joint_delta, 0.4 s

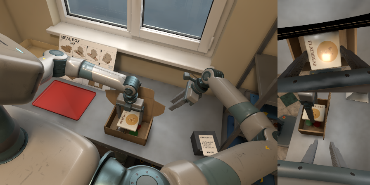R joints 70 49 -77 89 102 -72 -58, 636 -232 220, -4 48 -87, 100 4 -3, 40. L joints 72 11 -98 91 71 -79 86, 551 -33 99, 0 0 -100, 5 -100 0, 108. Torso joints 856. Base. Camera -12 -248 968, 65 20 -73, 35 -94 5

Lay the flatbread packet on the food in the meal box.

R500500500500500500500500 L461486477448471538487496 B500500500
